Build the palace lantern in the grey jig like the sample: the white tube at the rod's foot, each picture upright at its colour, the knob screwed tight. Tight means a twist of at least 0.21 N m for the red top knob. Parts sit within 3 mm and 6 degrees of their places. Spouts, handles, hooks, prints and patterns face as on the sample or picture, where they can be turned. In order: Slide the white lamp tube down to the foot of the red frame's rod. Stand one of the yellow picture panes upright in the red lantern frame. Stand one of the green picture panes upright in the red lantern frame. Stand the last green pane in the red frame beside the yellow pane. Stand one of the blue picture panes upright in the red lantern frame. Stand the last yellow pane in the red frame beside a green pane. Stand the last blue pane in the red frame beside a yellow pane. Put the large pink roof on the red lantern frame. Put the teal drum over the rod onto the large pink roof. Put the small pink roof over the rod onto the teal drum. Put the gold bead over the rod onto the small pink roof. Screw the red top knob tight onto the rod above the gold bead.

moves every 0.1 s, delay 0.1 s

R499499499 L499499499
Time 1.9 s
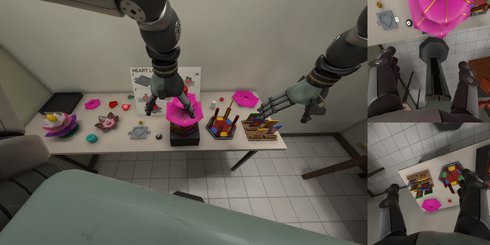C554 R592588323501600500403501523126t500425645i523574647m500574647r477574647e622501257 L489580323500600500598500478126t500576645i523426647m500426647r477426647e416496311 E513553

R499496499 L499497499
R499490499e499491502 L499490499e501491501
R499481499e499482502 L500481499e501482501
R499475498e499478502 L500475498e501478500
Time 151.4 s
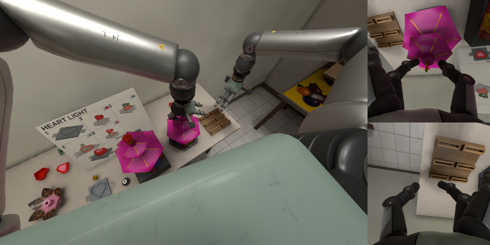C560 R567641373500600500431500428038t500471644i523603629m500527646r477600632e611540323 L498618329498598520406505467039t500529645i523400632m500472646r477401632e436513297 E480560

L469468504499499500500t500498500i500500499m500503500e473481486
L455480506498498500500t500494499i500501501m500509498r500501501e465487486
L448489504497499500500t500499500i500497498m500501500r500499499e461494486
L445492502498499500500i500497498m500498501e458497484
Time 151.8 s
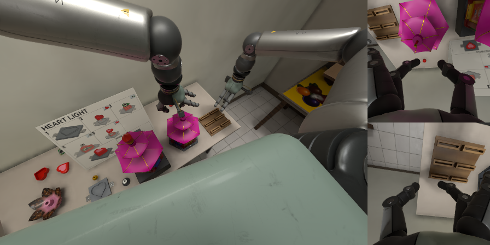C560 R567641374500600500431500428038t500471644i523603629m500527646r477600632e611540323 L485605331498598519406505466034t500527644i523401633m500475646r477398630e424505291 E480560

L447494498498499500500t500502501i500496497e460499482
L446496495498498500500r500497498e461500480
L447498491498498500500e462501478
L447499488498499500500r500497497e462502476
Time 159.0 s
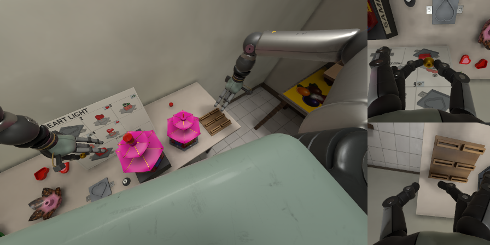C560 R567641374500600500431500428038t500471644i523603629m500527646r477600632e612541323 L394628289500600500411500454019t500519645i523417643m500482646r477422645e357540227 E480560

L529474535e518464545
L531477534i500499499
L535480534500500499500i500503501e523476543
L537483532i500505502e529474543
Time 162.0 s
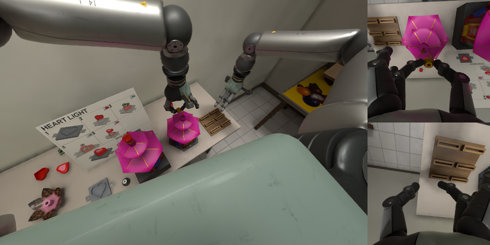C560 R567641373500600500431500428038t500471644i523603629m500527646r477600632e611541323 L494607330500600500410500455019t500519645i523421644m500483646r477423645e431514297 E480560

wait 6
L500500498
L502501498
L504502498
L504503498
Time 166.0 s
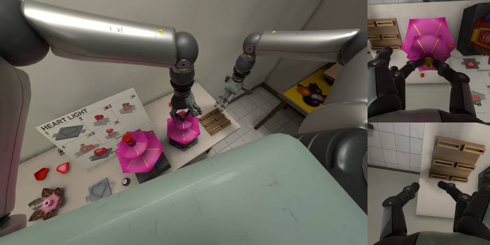C560 R567641373500600500431500428038t500471644i523603629m500527646r477600632e611541323 L498619329500600500410500456019t500519644i523421644m500482647r477423645e435521300 E480560

hold
L500500499t500501500
Lt500501500m500500499
Lt500504500m500497500
Lt500507500i500491496m500494500r500491495
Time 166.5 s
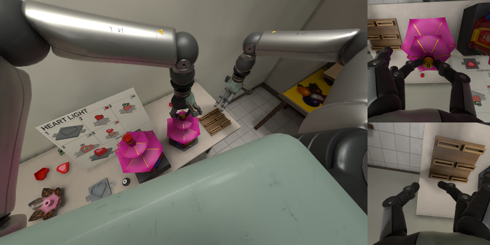C560 R567641373500600500431500428038t500471644i523603629m500527646r477600632e611541323 L498619330500600500410500456023t500520645i523421644m500480647r477423645e435521300 E480560

Lt500508500i500484491r500483491
Lt500505500i500484490r500483491
Lt500502500i500487491m500499500r500487492
Li500490492r500490492
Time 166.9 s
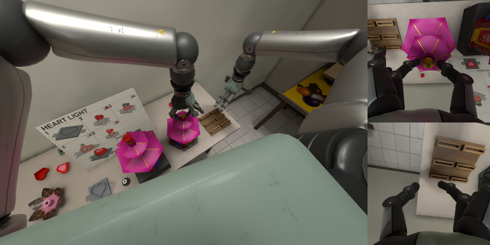C560 R567641373500600500431500428038t500471644i523603629m500527646r477600632e611541323 L498619330500600500410500456035t500527645i523409638m500475647r477408638e435521300 E480560

Li500493494r500495496
Li500495496r500493494
Lr500496496
Lr500497497
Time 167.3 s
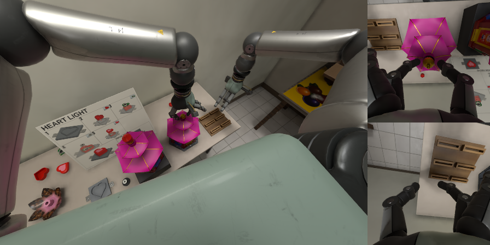C560 R567641373500600500431500428038t500471644i523603629m500527646r477600632e611541323 L498619330500600500410500456035t500527645i523399630m500474647r477401632e435521300 E480560

hold
R497499499500498500500t500498501m500502501 L499496498
R488499500500492500500 L499486498
R477499502500484500500 L496476498
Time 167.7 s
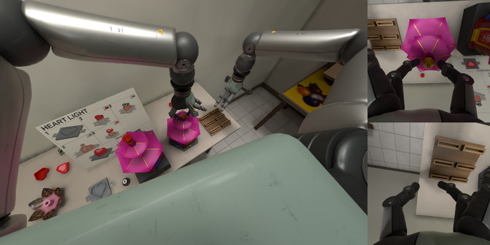C560 R566641373500600500432500427039t500471645i523603629m500527646r477600632e611541323 L498618330500600500410500456035t500527645i523397629m500474647r477398629e435521300 E480560

R463502505500474500500m500501500 L484470497e489475488
R452506507500466500500 L470468496e478469483
R445508508501461500500 L456475494e466477482
R441510508501458500500 L448485492e458487483
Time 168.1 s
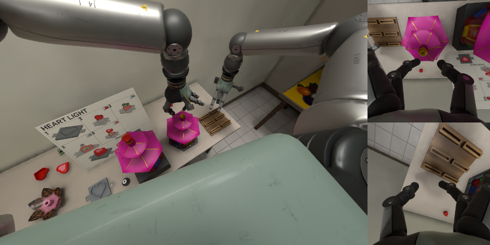C560 R551643376500600499463500407042t500469645i523603629m500529647r477600632e600539331 L492606329500600500410500456035t500527645i523397629m500474647r477398629e429511295 E480560

R441511508500458500500 L446492491e457494483
R442512509500457501500 L446494492e458496481
R442512509501457501500e446510516 L445496492e459499479
R443511508501457500500e444513512 L446498491e461500477
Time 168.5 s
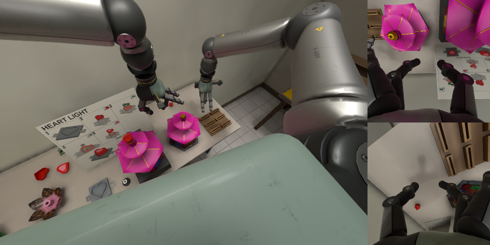C560 R527648381500600499526499403042t500469645i523603629m500529647r477600632e578539342 L469602326501600500410501456035t500527645i523397629m500474647r477398629e410507286 E480560

R442512508501456500500 L445499491e463501475
R442512509501460501500e440516504 L446500492e466503475
R443512508501471501500e440521499 L446501492e468504474
R446513507500483500500 L446502492e470505473
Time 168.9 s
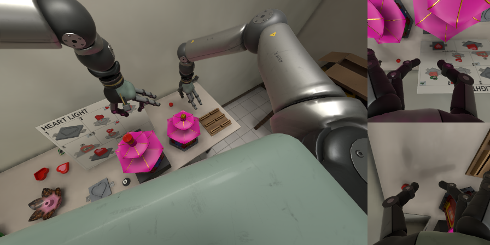C560 R501654385500600500579500438042t500469645i523603629m500529647r477600632e553544345 L446601323501600500410501456035t500527645i523397629m500474647r477398629e393507275 E480560

R454512507501492500500 L448502492e473506474
R466509505 L453503492e478507478
R479506503 L465504494e485506485
R489504501 L479504497
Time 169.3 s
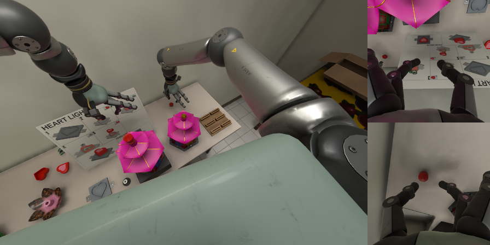C560 R481659389501600500588500452042t500469645i523603629m500529647r477600632e530553342 L423603319501600500410501456035t500527645i523397629m500474647r477398629e381509262 E480560

R497502501 L492502499
R500502500
Re497509498
hold
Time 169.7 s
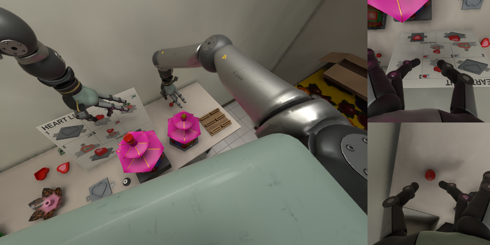C560 R477661389500600500588500452042t500469645i523603629m500529647r477600632e525555340 L417605319501600500410501456035t500527645i523397629m500474647r477398629e378511260 E480560

hold
hold
hold
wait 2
R503499498 L503499500
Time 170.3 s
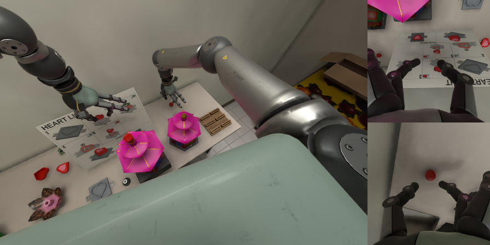C560 R477661389500600500588500452042t500469645i523603629m500529647r477600632e525556340 L417604319500600500410500456035t500527645i523397629m500474647r477398629e378511260 E480560

hold
hold
hold
hold
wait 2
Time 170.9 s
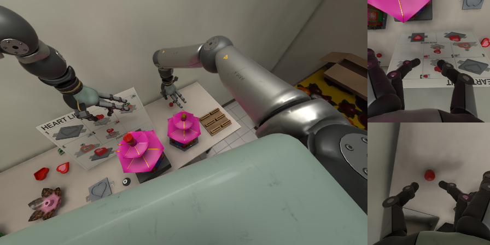C560 R478661389500600500588500452042t500469645i523603629m500529647r477600632e526556341 L417604319500600500410500456035t500527645i523397629m500474647r477398629e378511260 E480560

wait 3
R502507499
R503515498
R503518498
R503517499
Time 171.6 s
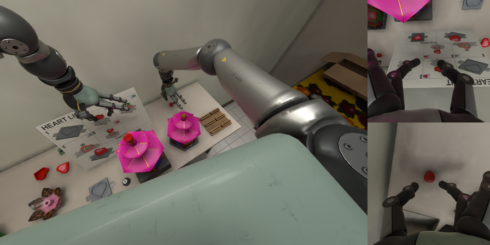C560 R478664389500600500588500452042t500469645i523603629m500529647r477600632e525559340 L417604319500600500410500456035t500527645i523397629m500474647r477398629e378511260 E480560

R502516498
R501513499500500501500t500503500m500498500r500503497
R501508499t500506500m500495500
R502502499500500500500
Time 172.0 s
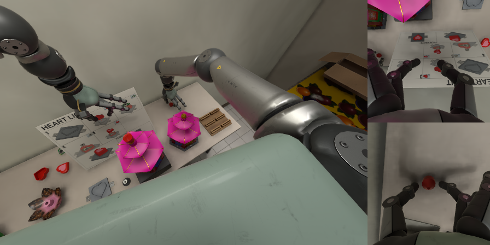C560 R478672389500600500588500452042t500469645i523603629m500529647r477600632e523564338 L417604319500600500410500456035t500527645i523397629m500474647r477398629e378511260 E480560

Rt500506500m500495500r500503497
Rt500506500m500495500
Rt500506500m500495500
Rt500506500m500495500
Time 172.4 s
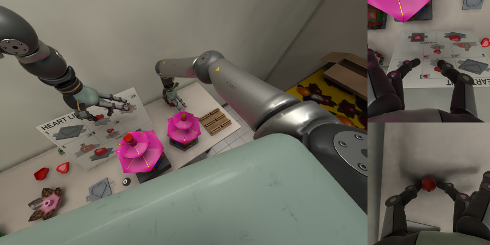C560 R478672389500600500588500452030t500476645i523603629m500523647r477599632e523565338 L417604319500600500410500456035t500527645i523397629m500474647r477398629e378511260 E480560

Rt500504498i500500501m500494498
Rt500511495i500496503m500482493r500501499
Rt500518492i500494505m500471487r500498502
Rt500521491i500492507m500469485r500495504
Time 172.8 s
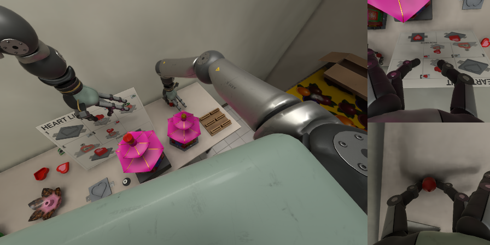C560 R478672389500600500588500452025t500479645i523603629m500521647r477599633e523565338 L417604319500600500410500456035t500527645i523397629m500474647r477398629e378511260 E480560

R501498498i500494505m500469485r500494504
R501489498i500496503r500494504
R502478498500498500500i500496503r500494504
R504465493500487500500r500493504
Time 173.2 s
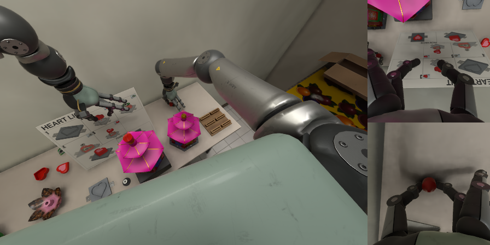C560 R478671389500600500588500452023t500480644i523593637m500520646r477592638e523564339 L417604319500600500410500456035t500527645i523397629m500474647r477398629e378511260 E480560

R507457486500475500500
R511451477500466500500i500498501r500494503
R514449469500460500500r500494503
R516450464499458500500
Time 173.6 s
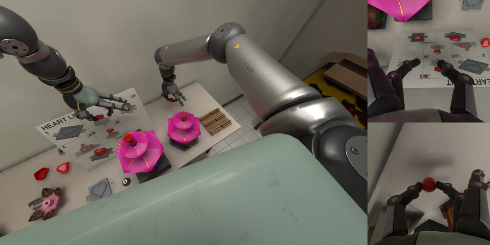C560 R481653384500600500599500483023t500480644i523589640m500520646r477585642e534546343 L417604319500600500410500456035t500527645i523397629m500474647r477398629e378511260 E480560

R517452463499459500500i500498501r500495502
R517453462499459500500i500496502r500496502
R517455460499459500500
R517455459500458500500i500496502
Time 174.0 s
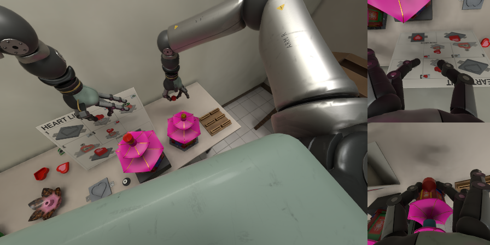C560 R488632368500600501589500545023t500480644i523587641m500520646r477579644e549524342 L417604319500600500410500456035t500527645i523397629m500474647r477398629e378511260 E480560

R518456458500457499500i500496502
R519458457499458499500
R519460457499460500500i500496502
R517466459499466500500
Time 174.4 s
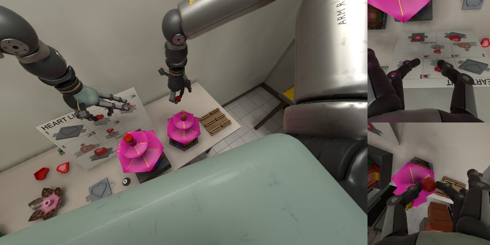C560 R495613350500600501545499589023t500480644i523582643m500520646r477578645e561507335 L417604319500600500410500456035t500527645i523397629m500474647r477398629e378511260 E480560

R515477464499475499500
R511492475499486500500
R506504485
R502506493
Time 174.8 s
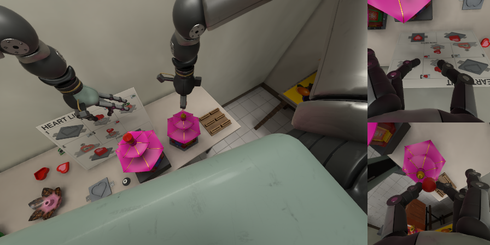C560 R502603336499600501507499600023t500480644i523580645m500520646r477578645e570499329 L417604319500600500410500456035t500527645i523397629m500474647r477398629e378511261 E480560

hold
hold
hold
hold
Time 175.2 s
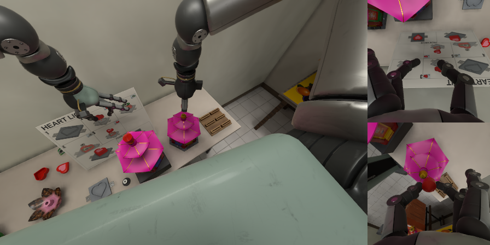C560 R502605334500600500507500600023t500480644i523580645m500520646r477578645e570500329 L417604319500600500410500456035t500527645i523397629m500474647r477398629e378511260 E480560

hold
hold
R500500500
hold
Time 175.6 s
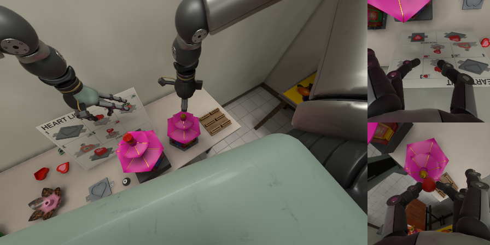C560 R502605334500600500507500600023t500480644i523580645m500520646r477578645e570500329 L417604319500600500410500456035t500527645i523397629m500474647r477398629e378511260 E480560

hold
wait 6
R500500498
R500501497
R500503495
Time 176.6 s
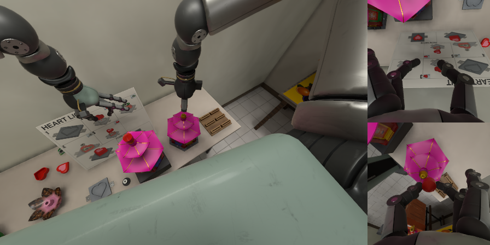C560 R502605334500600500507500600023t500480644i523580645m500520646r477578645e570500329 L417604319500600500410500456035t500527645i523397629m500474647r477398629e378511260 E480560

R500504495
R500504495
R500503495
R500503495
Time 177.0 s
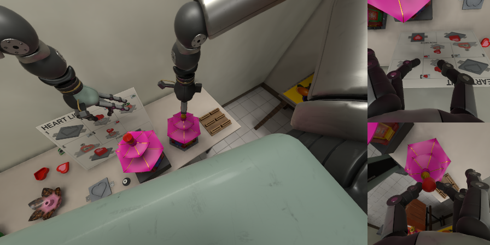C560 R502607332500600500507500600023t500480644i523580645m500520646r477578645e569501330 L417604319500600500410500456035t500527645i523397629m500474647r477398629e378511260 E480560

R500504495
R500504495
R500503496500500499500
R501503497
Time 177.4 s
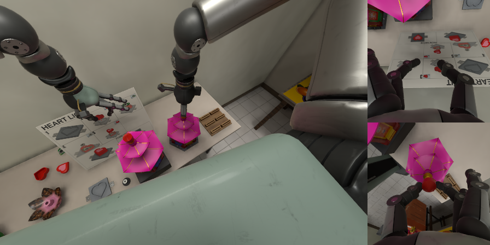C560 R501609330500600500507500600023t500480644i523580645m500520646r477578645e568502330 L417604319500600500410500456035t500527645i523397629m500474647r477398629e378511260 E480560

R501504497500500500500
R501505498
R501505499
R500505499
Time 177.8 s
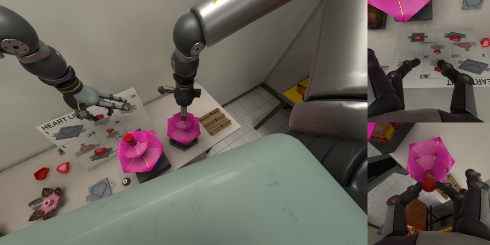C560 R502611330500600500507500600023t500480644i523580645m500520646r477578645e567503331 L417604319500600500410500456035t500527645i523397629m500474647r477398629e378511260 E480560

R500505499
R501504499
hold
R501499499
hold
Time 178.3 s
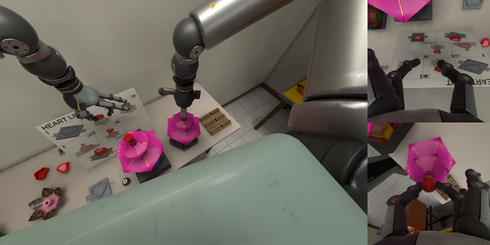C560 R501613330500600500507500600023t500480644i523580645m500520646r477578645e566504332 L417604319500600500410500456035t500527645i523397629m500474647r477398629e378511261 E480560

hold
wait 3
R501499499500522500500
R501500499500544500500
R500500499500551500500
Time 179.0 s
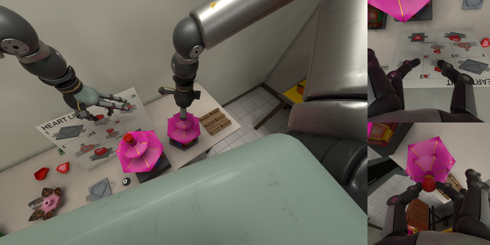C560 R502613330500600500520500598023t500480644i523580645m500520646r477578645e567505332 L417604319500600500410500456035t500527645i523397629m500474647r477398629e378511260 E480560

R500499499500551500500e500505503
R501500499500552500500
R501500499500552500500
R501500499499552499500e500505503
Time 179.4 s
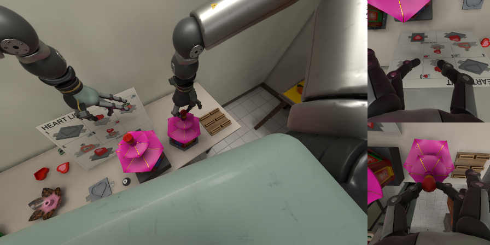C560 R501613330500600500583500556023t500480644i523580645m500520646r477578645e568507334 L417604319500600500410500456035t500527645i523397629m500474647r477398629e378511260 E480560

R501500499499552499500
R501500499500552500500
R501500500500552500500e501506503
R502500499500552499500
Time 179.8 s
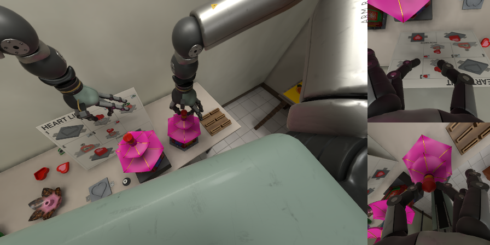C560 R501613330500600500598500480023t500480644i523580645m500520646r477578645e568510335 L417604319500600500410500456035t500527645i523397629m500474647r477398629e378511260 E480560

R501500499500552499500
R501500499500552500500
R502500499500552500500e502505502
R502500499499551500500
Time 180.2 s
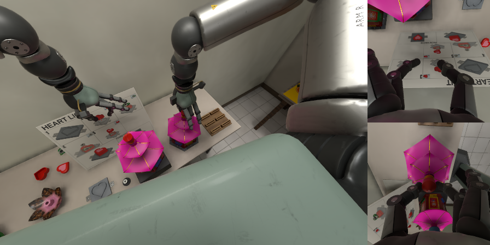C560 R501613330500600501555500416023t500480644i523580645m500520646r477578645e569513336 L417604319500600500410500456035t500527645i523397629m500474647r477398629e378511260 E480560

R502500499499552500500
R502500498500552499500e499506503
R501500499500552499500
R501501499499551500500e500505502
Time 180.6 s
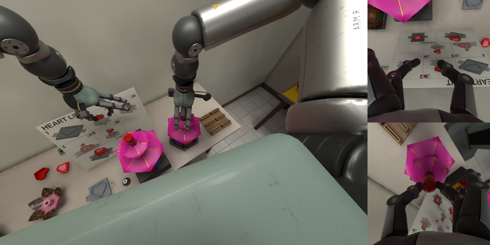C560 R501613330500600500479500402023t500480644i523580645m500520646r477578645e569515337 L417604319500600500410500456035t500527645i523397629m500474647r477398629e378511260 E480560

R501501498499552500500
R502500498500553500500
R502500498500553500500e499498499
R501500498500552500500e497492497
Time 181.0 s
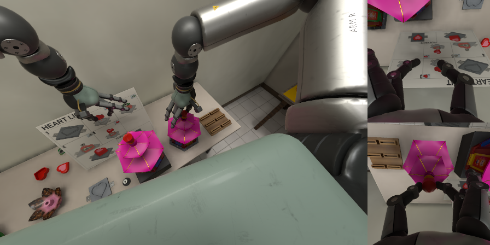C560 R501613330500600500416500446022t500480644i523580645m500520646r477578645e570517338 L417604319500600500410500456035t500527645i523397629m500474647r477398629e378511260 E480560

R501500498499551499500
R501500498499552500500e499504501
R501500499500551500500
R501500498500551500500
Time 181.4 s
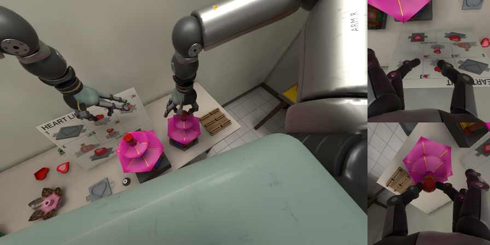C560 R502613330500600500402500522022t500480644i523580645m500520646r477578645e570516338 L417604319500600500410500456035t500527645i523397629m500474647r477398629e378511260 E480560

R500500498500549500500e499504502
R500500498500530499500
R500500498500511500500
hold
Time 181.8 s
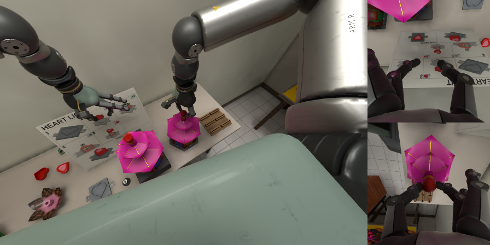C560 R502613330500600501435500576022t500480644i523580645m500520646r477578645e570517338 L417604319500600500410500456035t500527645i523397629m500474647r477398629e378511260 E480560

hold
hold
hold
Rt500519492i500498500m500471487
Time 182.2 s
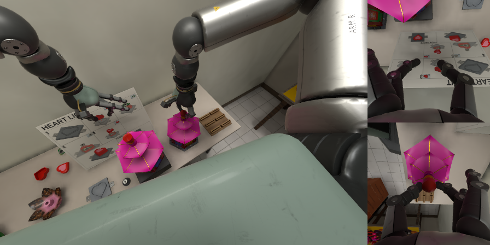C560 R502613330500600501437499577022t500480644i523580645m500520646r477578645e570518338 L417604319500600500410500456035t500527645i523397629m500474647r477398629e378511260 E480560

R500499498500497500500t500509497i500499500m500485495
R501499498500495500500t500499500i500501500m500499500
R501500498500492500500m500501500
R500500498500487500500t500499500i500501500
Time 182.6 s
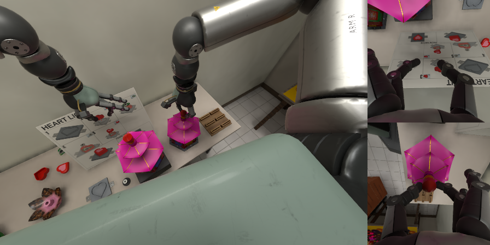C560 R502613330500600501434499575024t500479644i523579645m500521646r477578645e570518338 L417604319500600500410500456035t500527645i523397629m500474647r477398629e378511260 E480560

R500500498500471500500t500499500m500499500
R500499499500454500500t500498500m500500499e497495498
R500499499500447500500t500495500m500502500
R501499499501446500500m500502499
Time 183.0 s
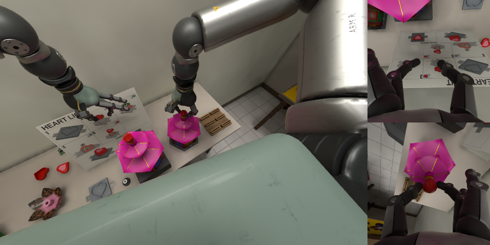C560 R501613330500600500409500541028t500478644i523580645m500523646r477578645e570516338 L417604319500600500410500456035t500527645i523397629m500474647r477398629e378511260 E480560

R501499499501447501500t500497500e498495498
R501499499500447501500t500498500i500509495m500501500r500509495
R501499499500446500500t500498500i500513492r500514492
R500500500501447500500i500517489m500501501r500517490e496494498
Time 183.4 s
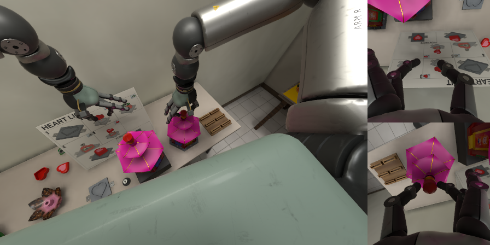C560 R502613330500600500408500461034t500474644i523581644m500525646r477579645e570514337 L417604319500600500410500456035t500527645i523397629m500474647r477398629e378511260 E480560

R500500500501447500500i500513491r500513491
R500499499500446500500i500511492r500511492
R500499498500447501500r500508493e497494497
R501499499500446501500i500504496r500506495
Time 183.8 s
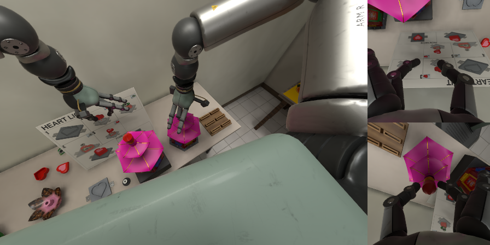C560 R502613330501600500465500406036t500472644i523598633m500526646r477596634e569512336 L417604319500600500410500456035t500527645i523397629m500474647r477398629e378511260 E480560

R501499499501446500500
R500499499501447501500e497495498
R501499499500447501500r500501499
R501499499500446500500
